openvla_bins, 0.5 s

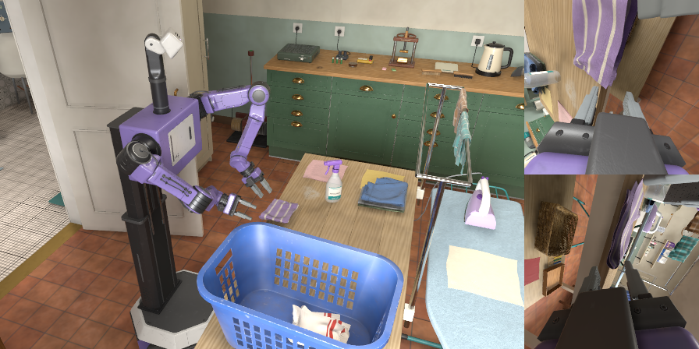R -48 175 2020, 93 37 -5, 37 -92 -13, 47. L 14 86 2115, 60 76 26, -74 42 52, 47. Base. Camera 2032, -1 -85 -53

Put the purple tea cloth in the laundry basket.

128 132 128 166 145 135 145 126 142 134 126 169 97 130 128 128 128
